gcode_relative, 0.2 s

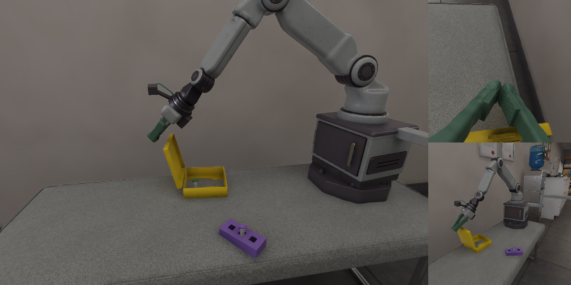R 582 -161 177, 60 -35 -72, -51 -86 0, 0. Camera 600 477 395, -28 -89 -37, -95 30 -1

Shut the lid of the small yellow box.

G91 G1 X-8.8 Y2.2 Z-4.9
